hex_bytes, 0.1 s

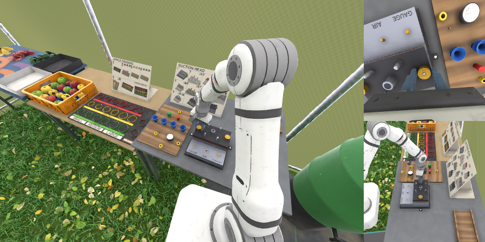R 103 634 486, 0 100 0, -81 0 58, 36. Base. Camera 737, 0 77 64, 100 0 0

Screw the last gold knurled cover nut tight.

8008008007FE80257BAC4800800800
